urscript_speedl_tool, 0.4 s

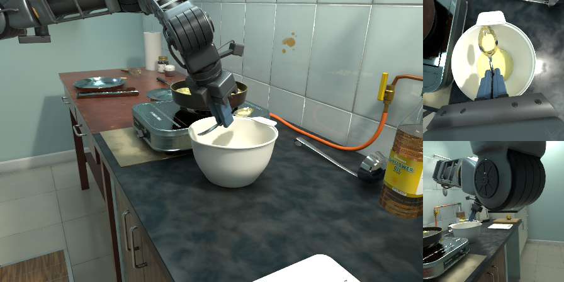R 33 245 722, 32 88 35, 74 0 -67, 7. Camera 410, 1 38 92, 100 -1 0

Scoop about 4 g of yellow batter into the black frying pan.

speedl(in_tool([0.000, 0.000, 0.000, 0.00, 0.00, 0.00]), a=5)
rq_move(243)
